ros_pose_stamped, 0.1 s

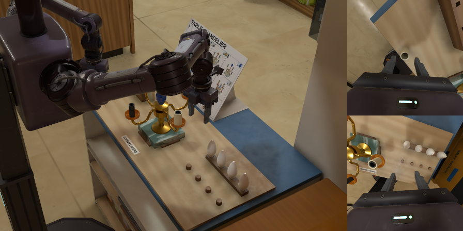R 489 -238 1061, 0 0 -100, 35 -94 0, 52. L 334 320 903, 0 1 -100, 77 -64 -1, 52. Base. Camera -199 -1228 2022, 40 67 -62, 86 -50 1
right_pose: {position: {x: 0.4887, y: -0.2380, z: 1.0610}, orientation: {x: -0.984, y: -0.177, z: 0.000, w: 0.002}}
right_gripper: {position: 0.0524}
left_pose: {position: {x: 0.3341, y: 0.3197, z: 0.9029}, orientation: {x: -0.905, y: -0.426, z: 0.000, w: 0.003}}
left_gripper: {position: 0.0516}
base: {forward: 0.0000, left: 0.0000, turn_left: 0.000}

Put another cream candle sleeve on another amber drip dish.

right_pose: {position: {x: 0.4967, y: -0.2983, z: 1.0502}, orientation: {x: -0.984, y: -0.177, z: 0.000, w: 0.000}}
left_pose: {position: {x: 0.3320, y: 0.3182, z: 0.8963}, orientation: {x: -0.905, y: -0.426, z: -0.001, w: 0.001}}
